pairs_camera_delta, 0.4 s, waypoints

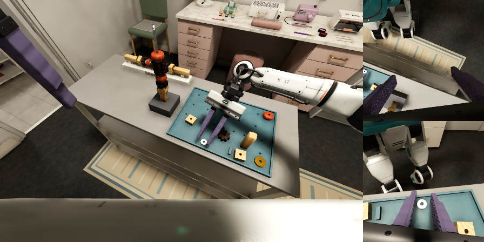R 89 63 513, -43 84 32, -76 -53 37, 33. L -269 -32 233, 0 57 82, -99 8 -6, 128. Camera 1258, 0 -57 -82

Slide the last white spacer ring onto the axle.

R: position x=+0 y=+17 z=+24 rotation rx=+0.0 ry=+0.0 rz=+0.0 grip=-1 | L: position x=+0 y=+0 z=+0
